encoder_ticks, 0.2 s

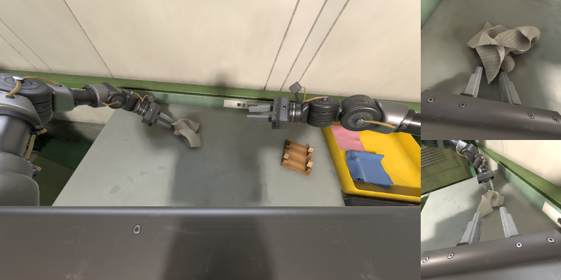R joints 81 65 -100 125 -10 6 -107, 479 -152 214, 29 89 -35, 95 -31 0, 35. L joints 85 37 -125 71 -17 48 -131, 581 214 28, -10 -76 -64, -99 13 1, 34. Torso joints 720. Base. Head 0 58. Camera 119 0 602, 53 0 -85, 0 -100 0
2970,2783,914,3475,1932,2121,836,35,3015,2466,624,2854,1854,2595,554,34,720,0,0,2048,2048,2707

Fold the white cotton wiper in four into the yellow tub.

2970,2783,914,3475,1933,2121,836,35,3012,2464,625,2852,1855,2593,555,34,720,0,0,2048,2048,2707
